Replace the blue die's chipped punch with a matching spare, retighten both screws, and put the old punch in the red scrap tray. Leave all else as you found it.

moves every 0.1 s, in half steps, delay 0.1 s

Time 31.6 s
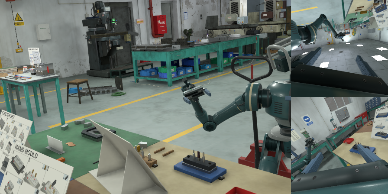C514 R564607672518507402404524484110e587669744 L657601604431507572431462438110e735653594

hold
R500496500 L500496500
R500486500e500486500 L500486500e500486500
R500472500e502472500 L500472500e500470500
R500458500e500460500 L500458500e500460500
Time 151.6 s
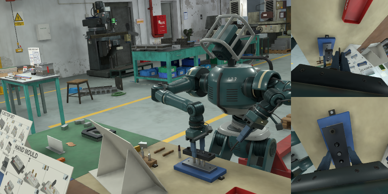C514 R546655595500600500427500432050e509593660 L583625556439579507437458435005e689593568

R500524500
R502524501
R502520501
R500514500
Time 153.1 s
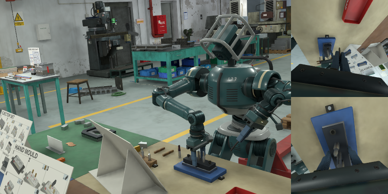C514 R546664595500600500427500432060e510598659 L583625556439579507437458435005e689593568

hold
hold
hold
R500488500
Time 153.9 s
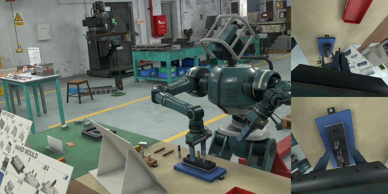C514 R546657595501600499426500433066e509595660 L583625556439579507437458435005e689593568

R472432532487514495497 L492502509499500495500
R455444548482522491500 L476502525499502483500
R445454560477526488495e436484606 L460504544498502473500
R439462566475530487500e440492623 L444506558495502462500
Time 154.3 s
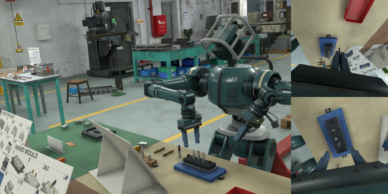C514 R537642605505599484417495445059e496588678 L578626562448585507432464436005e680597562

R438466568472530488495e451500632 L437506567493502454500
R439468571472530488500e461504642 L434504568492502451500e309514457
R437466570473530486496 L437504567492502451500e316500480
R437464570473532486500 L445516560493502456500e347488499
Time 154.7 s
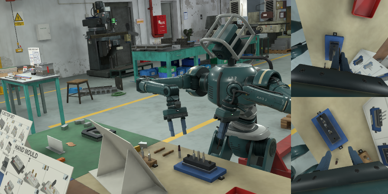C514 R524635620508592462406494466050e487589709 L565627576481598503423487438005e642600553

R436464569472532488495 L456526550495502466500e386476511
R439466566474530489500 L472542535496502479500e433488511
R442466561476526490495 L485548517497502489500
R456478546482520491500 L494542506
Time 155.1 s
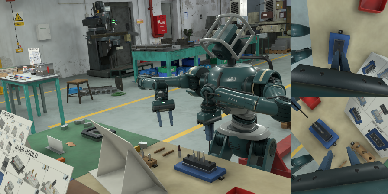C514 R512628633505583445401497486041e489590732 L558634583499600500421499439005e627596555

R471484529489514496500 L499526502
R486492515 L500514500
R495498504498502499500
L500500500
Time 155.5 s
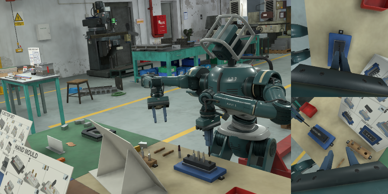C514 R507625639503579438400500495040e494591746 L557639583500600500421500439005e625599555

R500500500
hold
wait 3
L500508500500496500500
L501518498500494500500
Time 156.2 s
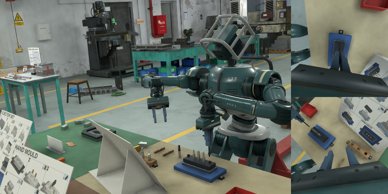C514 R507625639503579438400500495040e494591746 L558639584500600500421500439005e626600555

L501522498500494500500
L500520500500494500500
L500516500
L500510500500498500500
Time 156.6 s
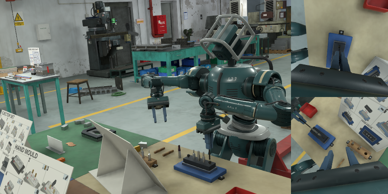C514 R507625639503579438400500495040e494591746 L558643583500600500424500435005e626602555

L500506500
L500506500
L500508500
L500508500
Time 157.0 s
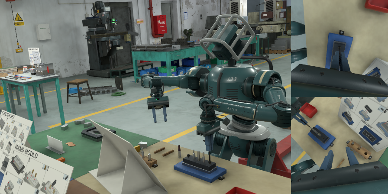C514 R507625639503579438400500495040e494591746 L558645583500600500424500435005e626602555

hold
hold
L500500500500546500500
L498500499500590500500
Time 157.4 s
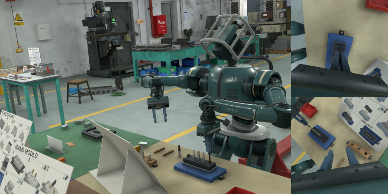C514 R507625639503579438400500495040e494591746 L558646583500600500422500437005e626603555

L498500499500608500500
L498500499500608500500e501490498
L497500501500608500500
L497500501500608500500
